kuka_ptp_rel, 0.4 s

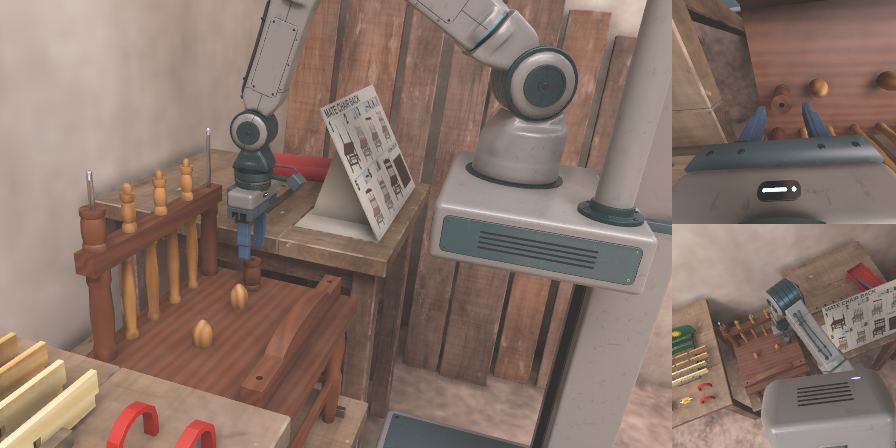R joints -17 52 -3 112 8 16 8, 501 117 810, 0 0 -100, 2 100 0, 52. Torso joints 601. Base. Camera 109 996 1255, 24 -90 -38, -96 -29 8

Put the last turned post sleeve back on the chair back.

PTP_REL {A1 0.30, A2 0.10, A3 0.07, A4 0.03, A5 -0.05, A6 -0.13, A7 -0.21}
